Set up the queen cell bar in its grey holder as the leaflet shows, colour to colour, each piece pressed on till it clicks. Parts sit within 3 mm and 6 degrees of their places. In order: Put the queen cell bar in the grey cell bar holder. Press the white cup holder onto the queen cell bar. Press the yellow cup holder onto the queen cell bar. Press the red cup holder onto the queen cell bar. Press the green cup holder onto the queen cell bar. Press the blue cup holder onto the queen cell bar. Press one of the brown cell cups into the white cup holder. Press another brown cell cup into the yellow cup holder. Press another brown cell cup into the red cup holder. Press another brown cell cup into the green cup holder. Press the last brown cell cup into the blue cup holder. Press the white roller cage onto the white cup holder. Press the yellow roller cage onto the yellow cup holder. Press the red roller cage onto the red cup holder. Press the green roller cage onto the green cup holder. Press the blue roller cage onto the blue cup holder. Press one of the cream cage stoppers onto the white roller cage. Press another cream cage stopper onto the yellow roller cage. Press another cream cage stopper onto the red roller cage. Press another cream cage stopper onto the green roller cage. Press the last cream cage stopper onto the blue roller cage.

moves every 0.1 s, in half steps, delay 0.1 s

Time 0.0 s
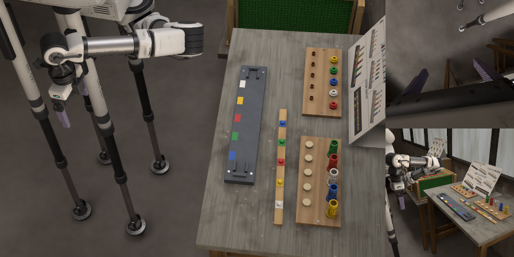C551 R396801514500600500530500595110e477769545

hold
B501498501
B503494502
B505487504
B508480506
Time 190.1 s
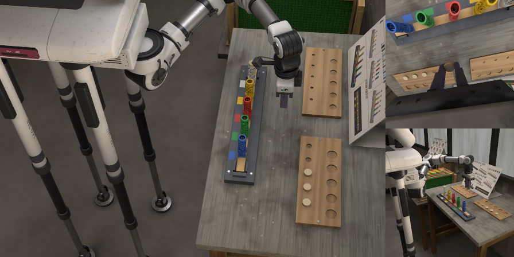C551 R543827537501600500516500599023e507781616

R442502591e414504575
R442504588e408500567
R446508583
R451510574
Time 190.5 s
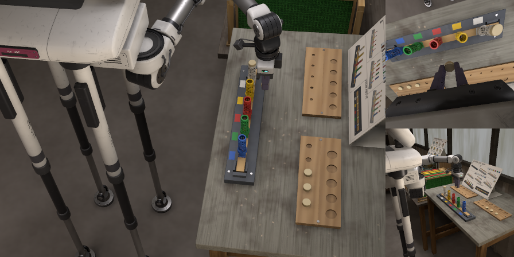C551 R529828558501600500515500599023e485783635

R465512556
R479512534
R490510516
R495506507
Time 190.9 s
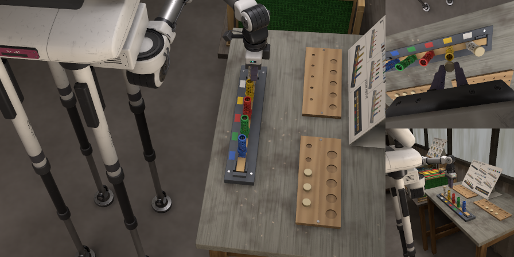C551 R524830566500600500516500599023e476787641

hold
hold
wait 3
R496504501
R488508501
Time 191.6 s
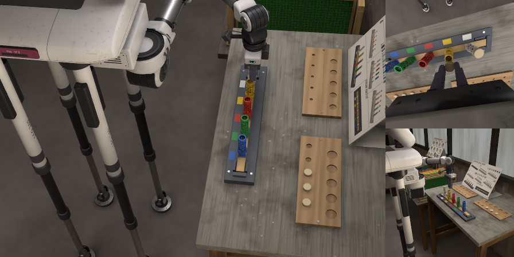C551 R524831566500600500516500599023e475787641

R488512501
R491512502
R496512501
R497514500
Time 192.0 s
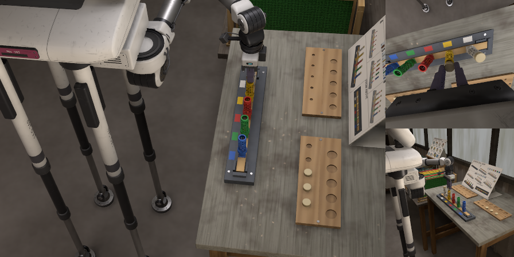C551 R522833567500600500516500599023e474789642

R500514500
R500514500
R500514500
R500514500
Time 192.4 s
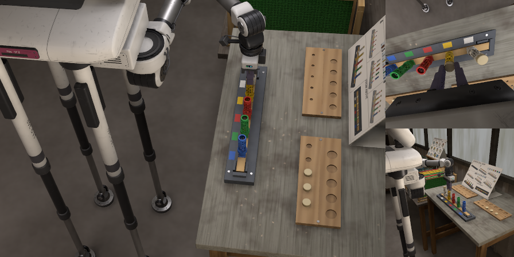C551 R521836567500600500515500599023e474790643

R500516500
R500520500
hold
R500518500
hold
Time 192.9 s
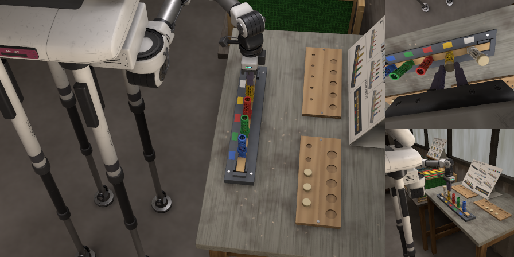C551 R521837567501600500515500599023e474791643

hold
R500508500
R500500500
R500496500
R500494500
R500494500
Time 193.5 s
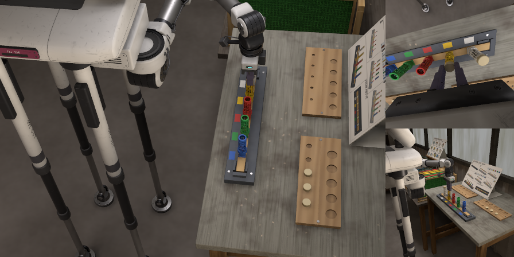C551 R521836567500600500515500599023e474791643

hold
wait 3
R500502500
R500506500500500500513
R500506500
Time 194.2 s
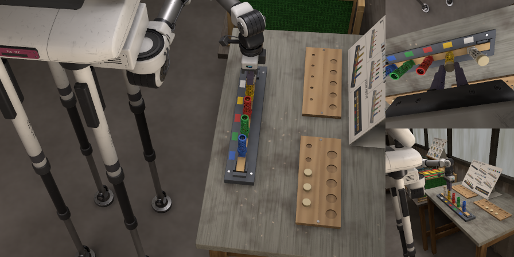C551 R521836567500600501515499599023e474790643

hold
hold
hold
hold
R502488499
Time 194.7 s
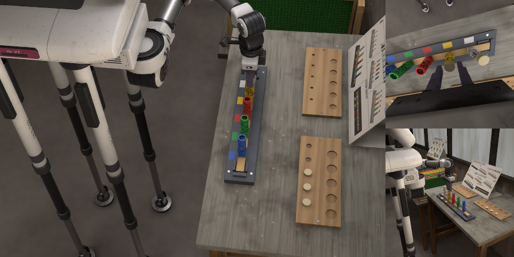C551 R521837567500600501515499599036e474791643

R503476495e503484495
R513472475e525474483
R526476452e551472471
R539484429e573466453
